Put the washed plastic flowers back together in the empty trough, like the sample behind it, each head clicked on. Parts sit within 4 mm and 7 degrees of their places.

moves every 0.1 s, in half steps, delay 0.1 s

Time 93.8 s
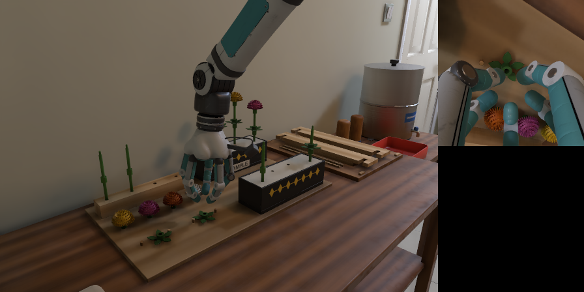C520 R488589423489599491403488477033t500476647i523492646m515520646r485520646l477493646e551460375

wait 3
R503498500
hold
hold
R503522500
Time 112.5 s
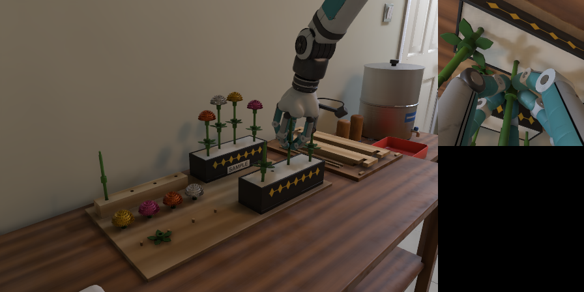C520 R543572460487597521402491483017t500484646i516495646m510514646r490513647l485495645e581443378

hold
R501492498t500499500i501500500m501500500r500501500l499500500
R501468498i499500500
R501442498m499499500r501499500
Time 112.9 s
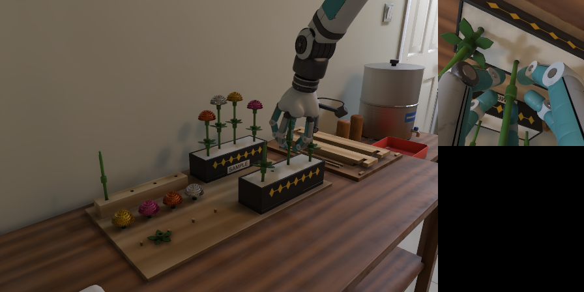C520 R543571460487597521402491483032t500476647i523492646m514519646r486520647l477493646e581443377

R501424498t500501500
R501418498500498500500
R504420501498492499500
R508428509500486497500
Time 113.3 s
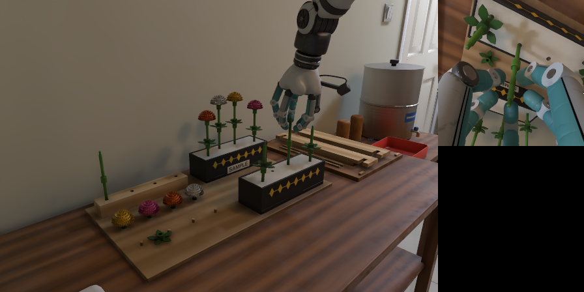C520 R543556460487597521402491483030t500477647i522493646m514518646r486519647l478493646e584437371

R507458529500480497500
R503494549500474494500
R494522560500470494500
R486538559500466494500
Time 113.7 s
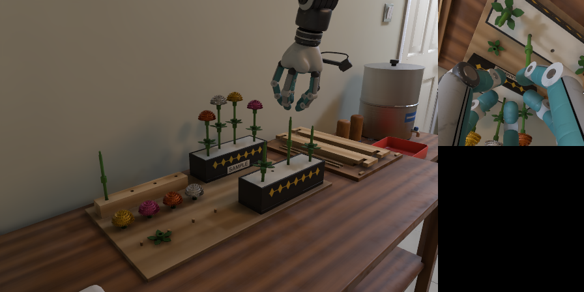C520 R544547466487597518405494468030t500477647i522493646m514518646r487519647l478493646e585437372

R484546552501466493500
R485550545502466494500
R486554538502464494500
R487558534501464493500
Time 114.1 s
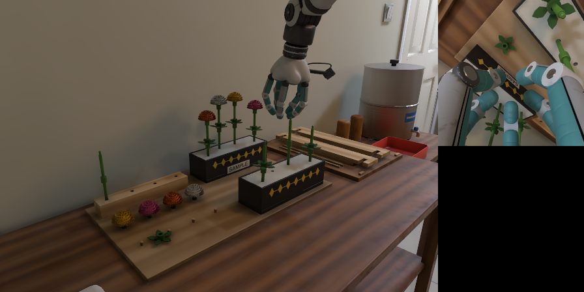C520 R540557478488598515417498444030t500477647i522493646m513518646r487519647l478493646e581449385

R487562528501466493500
R488566524502466494500
R490574518502466494500
R494578513502466494500
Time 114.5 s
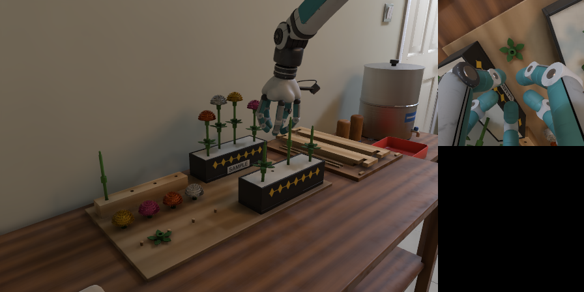C520 R537572485490599512435502424030t500477647i522493646m513518646r487519647l478493646e577462394

R496570507501472496500
R499554502501482496500
R500528497501492498500
R500506497
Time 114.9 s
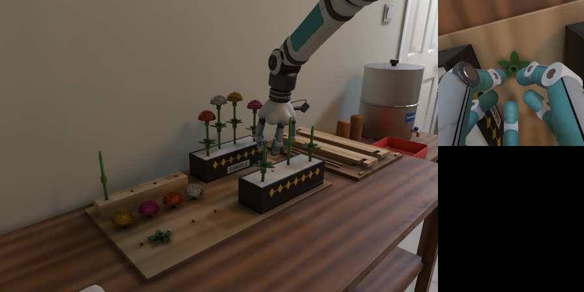C520 R536587488492599510453505412030t500477647i522493646m513518646r487519647l478493646e574473400

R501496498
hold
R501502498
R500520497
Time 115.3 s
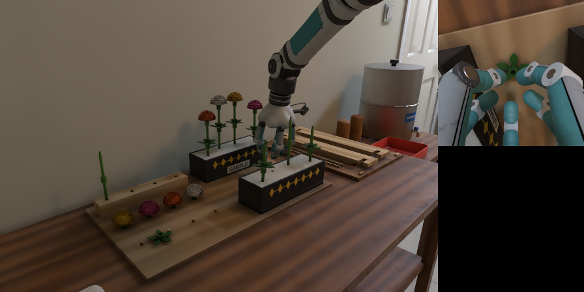C520 R536589488491599510453505412030t500477647i522493646m513518646r487519647l478493646e574474400

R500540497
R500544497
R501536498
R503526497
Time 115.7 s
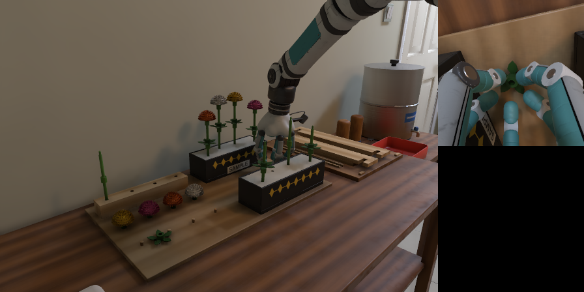C520 R536596488491599510453505412030t500477647i522493646m513518646r487519647l478493646e573479402

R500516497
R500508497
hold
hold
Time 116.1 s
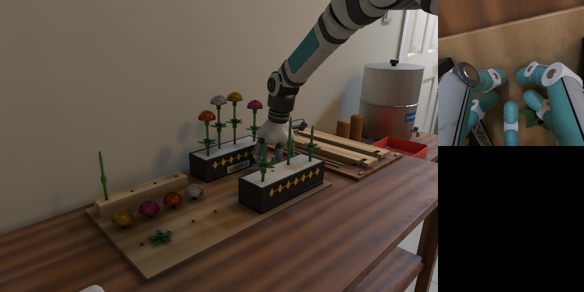C520 R536601488491599510453505412030t500477647i522493646m513518646r487519647l478493646e573481403

R501470498
R498446496495500496500
R490444484488498490500
R482458472480498483500
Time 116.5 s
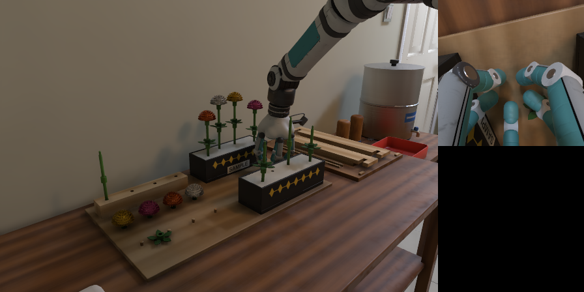C520 R536595487492599509453504412030t500477647i522493646m513518646r487519647l478493646e573478402

R477470462476500479500
R474482457474500478500
R475492455477500483500
R480496462483500489500
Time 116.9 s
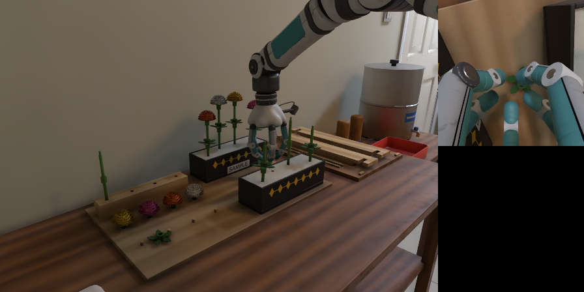C520 R531588479507599492454496411030t500477647i522493646m513518646r487519647l478493646e567483401

R489496475491500492500
hold
hold
hold
